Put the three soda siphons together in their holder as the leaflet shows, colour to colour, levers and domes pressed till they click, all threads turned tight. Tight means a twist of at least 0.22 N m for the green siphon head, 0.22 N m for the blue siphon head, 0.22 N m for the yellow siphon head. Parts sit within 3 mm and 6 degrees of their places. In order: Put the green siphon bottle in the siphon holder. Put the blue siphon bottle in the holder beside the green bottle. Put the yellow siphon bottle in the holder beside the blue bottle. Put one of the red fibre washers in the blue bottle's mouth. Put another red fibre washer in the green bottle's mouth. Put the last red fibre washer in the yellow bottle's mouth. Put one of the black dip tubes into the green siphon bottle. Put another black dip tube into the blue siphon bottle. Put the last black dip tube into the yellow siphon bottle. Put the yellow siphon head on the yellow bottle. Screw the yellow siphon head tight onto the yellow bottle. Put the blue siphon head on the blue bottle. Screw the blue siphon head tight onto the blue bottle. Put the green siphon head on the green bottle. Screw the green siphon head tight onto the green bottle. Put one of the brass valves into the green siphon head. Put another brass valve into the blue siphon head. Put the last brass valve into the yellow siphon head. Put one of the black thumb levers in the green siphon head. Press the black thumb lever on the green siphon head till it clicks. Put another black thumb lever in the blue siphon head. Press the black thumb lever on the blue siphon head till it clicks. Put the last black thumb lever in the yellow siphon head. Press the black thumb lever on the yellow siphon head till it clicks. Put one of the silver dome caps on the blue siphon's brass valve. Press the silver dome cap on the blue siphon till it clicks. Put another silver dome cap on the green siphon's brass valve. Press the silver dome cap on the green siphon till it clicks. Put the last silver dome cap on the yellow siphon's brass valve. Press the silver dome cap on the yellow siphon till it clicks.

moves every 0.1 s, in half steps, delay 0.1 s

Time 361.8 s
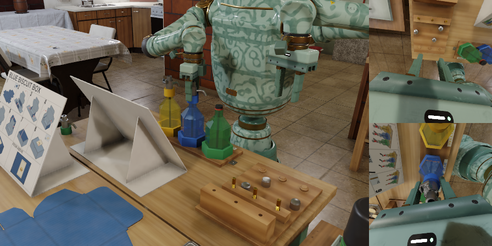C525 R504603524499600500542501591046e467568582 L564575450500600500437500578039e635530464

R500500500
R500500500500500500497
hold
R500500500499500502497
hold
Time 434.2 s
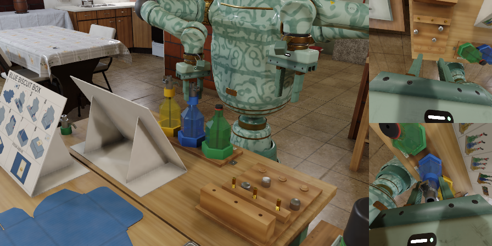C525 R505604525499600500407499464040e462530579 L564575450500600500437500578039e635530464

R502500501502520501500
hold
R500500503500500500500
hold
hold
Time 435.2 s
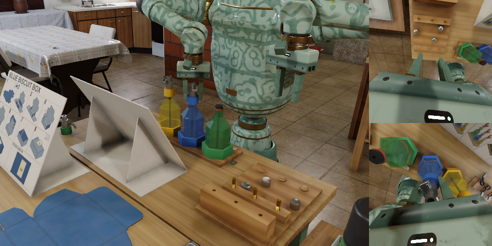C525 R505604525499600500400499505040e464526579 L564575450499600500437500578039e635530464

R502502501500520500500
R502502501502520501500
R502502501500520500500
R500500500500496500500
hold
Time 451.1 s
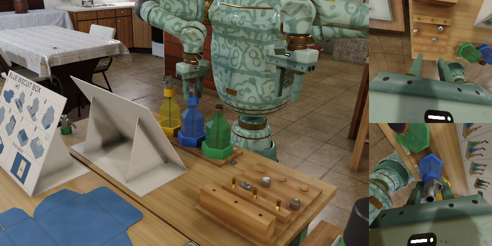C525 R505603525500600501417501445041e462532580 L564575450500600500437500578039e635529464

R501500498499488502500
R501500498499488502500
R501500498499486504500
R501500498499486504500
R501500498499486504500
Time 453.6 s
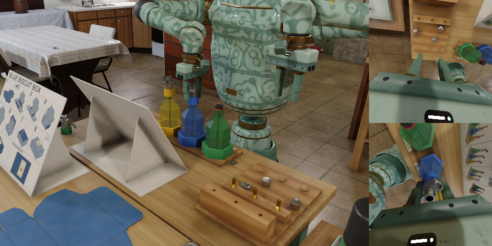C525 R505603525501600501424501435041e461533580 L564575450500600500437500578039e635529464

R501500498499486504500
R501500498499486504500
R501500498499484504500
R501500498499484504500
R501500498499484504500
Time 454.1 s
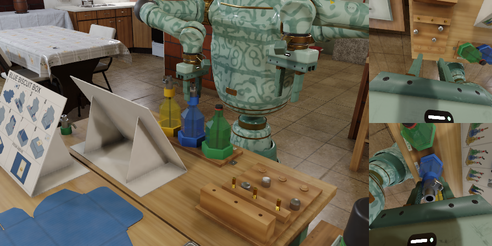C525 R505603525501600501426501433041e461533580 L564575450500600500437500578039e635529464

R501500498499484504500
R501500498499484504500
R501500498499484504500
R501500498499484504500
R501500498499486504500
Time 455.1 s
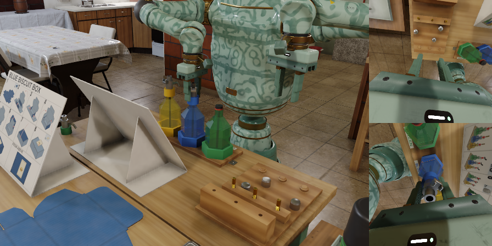C525 R505603525501600501434501425041e461534580 L564575450500600500437500578039e635529464

R503498500499480504500
R503498500499480504500
R503498500499482504500
hold
hold
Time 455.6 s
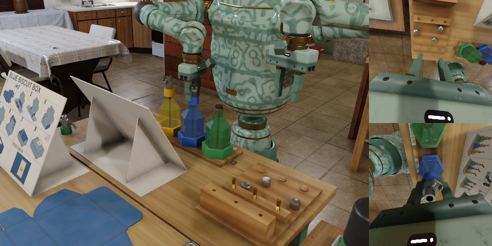C525 R505603525500600501445501417041e461536580 L564575450500600500437500578039e635529464

R502498501500500500500
hold
hold
hold
R502500501500500500510
R502500501500500500503
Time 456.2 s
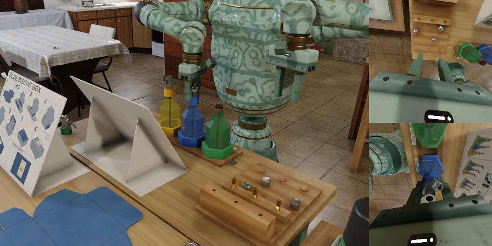C525 R505603525500600501446501416041e461536580 L564575450500600500437500578039e635529464

R500498500500500500507
hold
hold
hold
R502500501500502500500
R500500500499528502500
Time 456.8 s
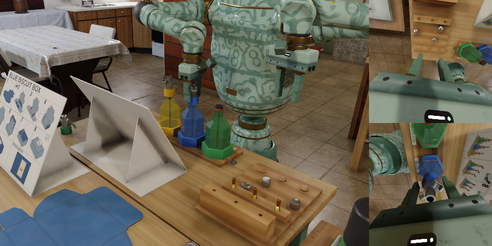C525 R505603525500600501446501416058e461536580 L564575450500600500437500578039e635529464

R500500500498566503500
R503500500499588502500
R502500501500594500500
R500498500500594500500
R500498500500590500500
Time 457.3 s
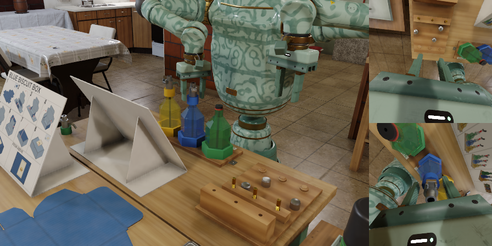C525 R505603525499600500405499468058e463529579 L564575450500600500437500578039e635529464

R502500501500562500500
hold
R500498503500504500500
R499498502498500499490
hold
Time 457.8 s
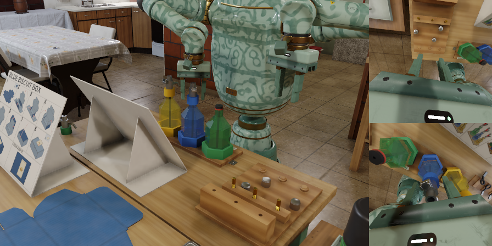C525 R505603525499600501400499505057e465524578 L564575450500600500437500578039e635529464

hold
hold
R502500501500500500497
R502500501500500500496
hold
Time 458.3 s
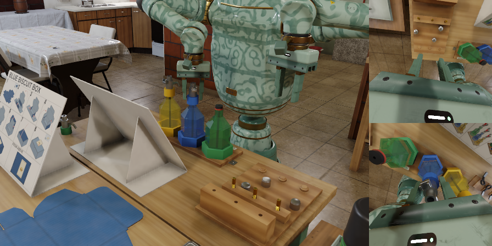C525 R505603525499600500400499505044e464524579 L564575450500600500437500578039e635529464

R500498500500500500497
hold
R500498500500500500497
hold
hold
R502500501500500500496
R502500501500500500509
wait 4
R500500500500496500490
R500500500500492500500
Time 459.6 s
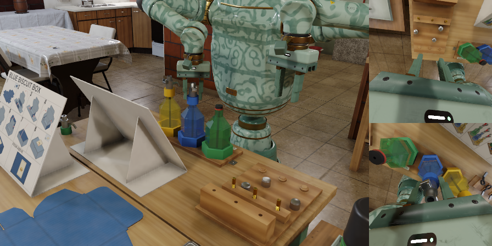C525 R505603525499600500400499505041e464524579 L564575450500600500437500578039e635529464

R502500501500488500500
R502500501500488500500
R502500501500488500500
R500498500500480500500
R500498500500448500500
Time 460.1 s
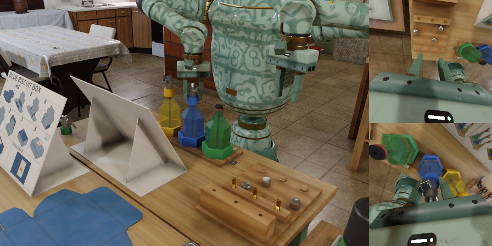C525 R505603525499600500400499496041e464525579 L564575450500600500437500578039e635529464

R500498500500414500500
R500498500500396500500
R500498500500394500500
R500498500500396500500
R502498501500396500500
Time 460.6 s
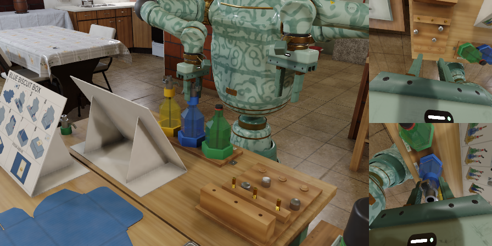C525 R505603525499600500430500428041e462533580 L564575450500600500437500578039e635529464

R502498501500394500500e495542504
R502498501500394500500
R500498500500394500500
R500498500500402500500
R500498500500438500500
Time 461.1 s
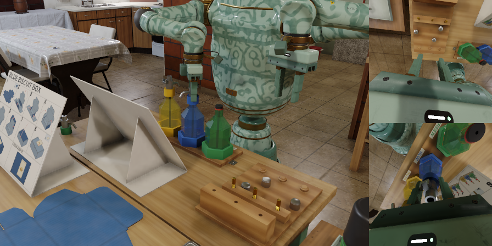C525 R505603525499600501521501402041e461543581 L564575450500600500437500578039e635530464

hold
hold
hold
R502498501499500502510
R502498501499500502504
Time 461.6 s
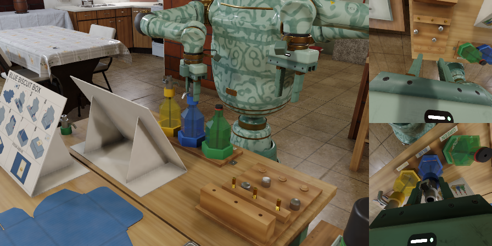C525 R505603525499600501547501412040e461545581 L564575450500600500437500578039e635530464

R500498500500500500529
R501500498
hold
R504500498
hold
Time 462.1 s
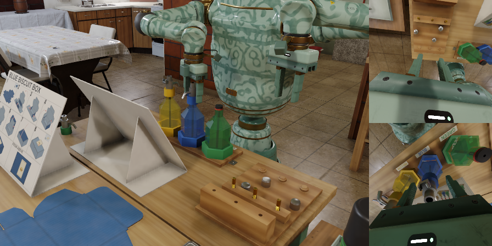C525 R505603524499600501547501412075e461545580 L564575450500600500437500578039e635530464

hold
R500498500
hold
hold
hold
R502500501500500500469
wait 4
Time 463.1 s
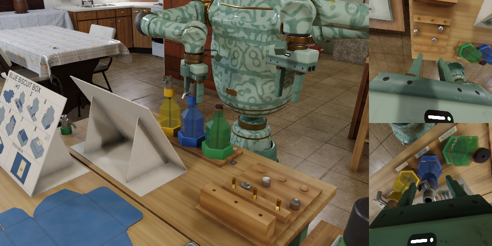C525 R505603524499600501547501412075e461545580 L564575450500600500437500578039e635530464

hold
hold
R500498500
R500498500500500500531
hold
hold
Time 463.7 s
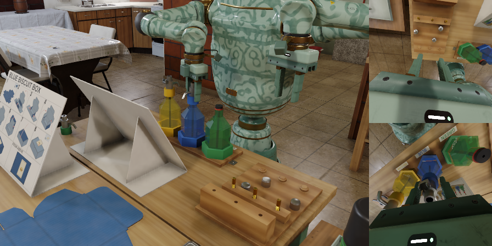C525 R505603524499600501547501412046e461545580 L564575450500600500437500578039e635530464

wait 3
R499500502
R498500503500500500481
R498500506
hold
hold
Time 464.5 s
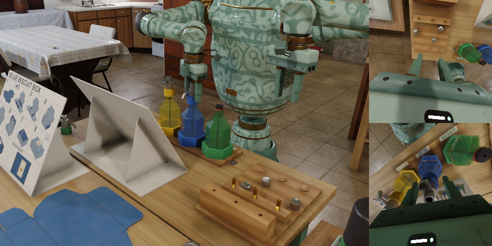C525 R505603524499600501547501412060e461545580 L564575450500600500437500578039e635530464

R499498502500500500492
hold
hold
hold
R500500500500500500497
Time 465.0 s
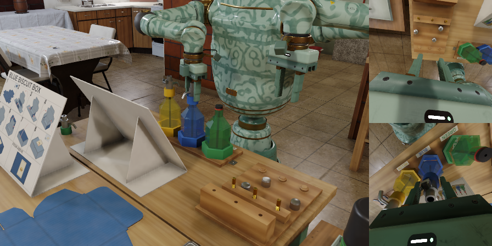C525 R505603525499600501547501412048e461545581 L564575450500600500437500578039e635530464

hold
R502500501500500500497
hold
R502498501500500500497
hold
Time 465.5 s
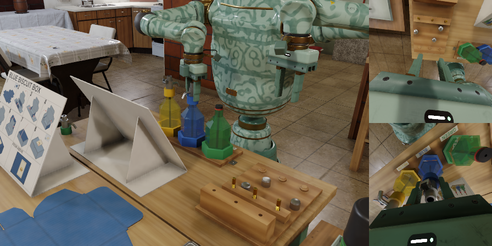C525 R505603525499600501547501412041e461545581 L564575450500600500437500578039e635530464

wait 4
R500498500498504499490
R500498500498508499490
R500498500500510500490
R502498501500518500500
R502498501499548502500
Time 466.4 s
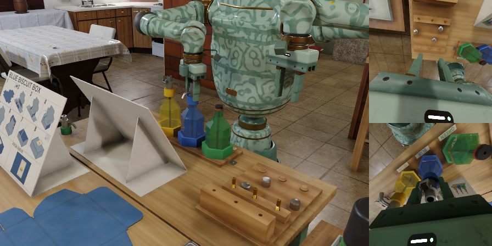C525 R505603525500600501543501410041e461545581 L564575450500600500437500578039e635530464

R502500501500582500500
R500500500500596500500e501472498
R502500501500600500500
R500500500500600500500
R500500500500600500500
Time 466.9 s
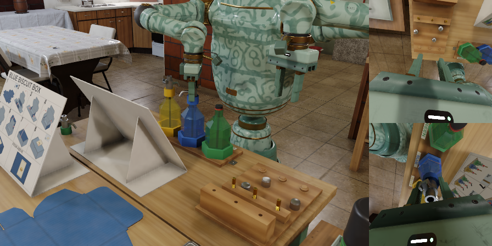C525 R505603525499600500474500403040e461538580 L564575450500600500437500578039e635529464

R500500500500600500500
R500500500500600500500
R500500500500600500500
R500500500500594500500
R499500502500558500500
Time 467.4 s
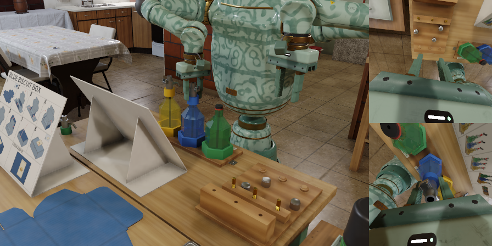C525 R505603525500600500407500464040e463528579 L564575450500600500437500578039e635529464

R499500502500520500500
hold
hold
R500500500500516500500
R500500500500530500500e505494496
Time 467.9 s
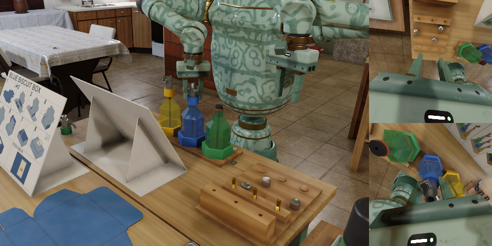C525 R505603525500600500401500489040e464526579 L564575450500600500437500578039e635529464

R500500500499530502500
R500500500499524502500
R500500500500520500500
R499500502500518500500
R499500502500518500500
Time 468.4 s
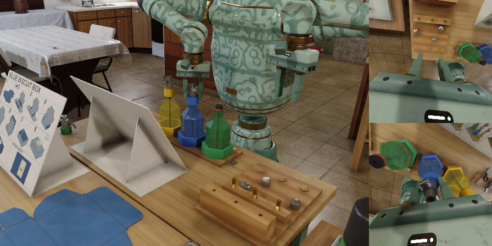C525 R505603525500600500401499514040e465523579 L564575450500600500437500578039e635529464

R500500500500520500500
R500500500502520501500
R499500502500520500500
R499500502500520500500
R499500502500520500500
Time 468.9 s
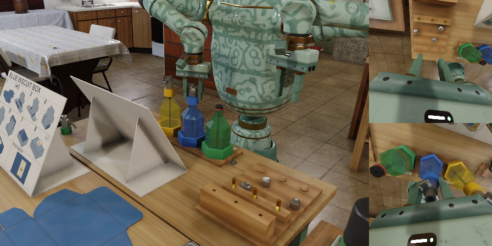C525 R505603525500600500405500531040e465521578 L564575450499600500437500578039e635529464

R500500500500520500500
R500502500500520500500
R500502500500520500500
R499502502500520500500
R499502502500518500500
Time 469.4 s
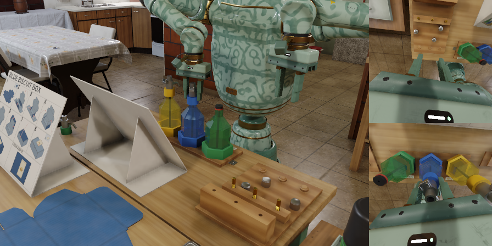C525 R505603525500600500412500548040e466520578 L564575450499600500437500578039e635529464

R499502502500518500500
R500502503499520502500
R502502501500520500500
R500500500500500500500
hold
